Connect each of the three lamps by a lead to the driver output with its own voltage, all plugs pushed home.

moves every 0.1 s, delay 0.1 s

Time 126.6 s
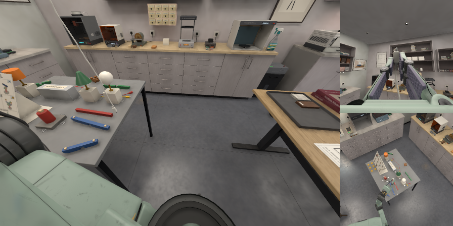C543 R420423346481449584598500522013e430542270

B521479500
B515485500
B508492501
B505497500
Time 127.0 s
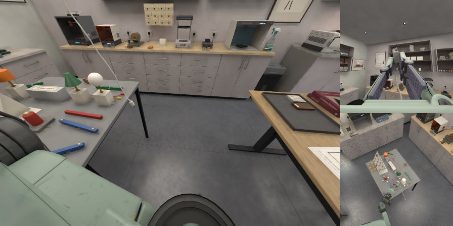C543 R420423346481449584597500522013e430542270

B509498500
B520496500
B533492500
B544489499
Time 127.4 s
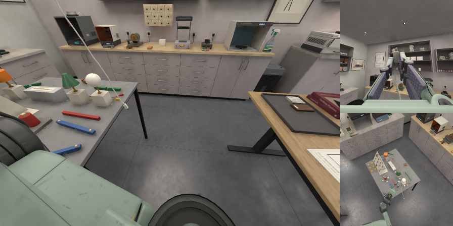C542 R419423345481449584598500522013e431542271

B553487499
B559486499
B564485499
B568484499
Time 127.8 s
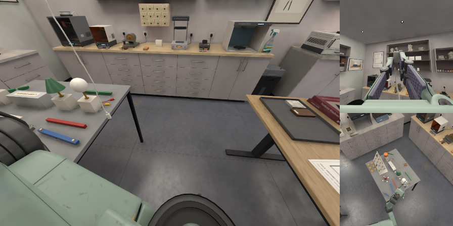C542 R420423346481449584598500522013e430542271

B570484499
B569484499
B564485499
B559486499
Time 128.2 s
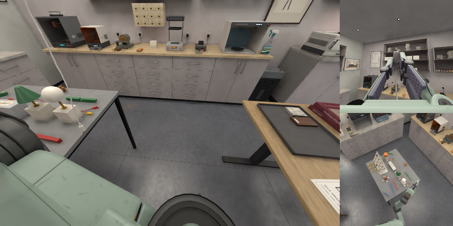C543 R420423346481449584598500522013e430542270

B555488499
B547489499
B537492500
B524494500
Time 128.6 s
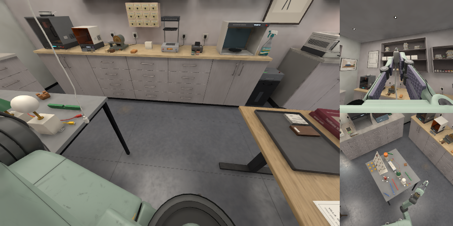C543 R420423346481449584597500522013e430542270

B513497500
B506499501
B506500505
B513499510
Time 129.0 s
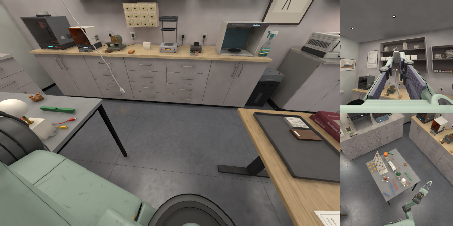C543 R420423346481448584597500522013e430542270

B521498515
B529497520
B536497525
B542497530
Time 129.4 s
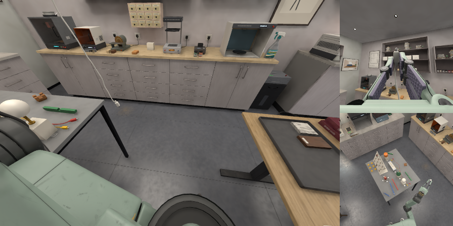C542 R420423345481449584598500522013e430542271

B548497534
B554496539
B560496543
B564496546
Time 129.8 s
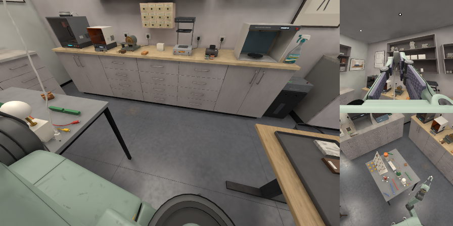C542 R420423345481449584598500522013e430542271

B568496549
B570496551
B573497553
B575497554
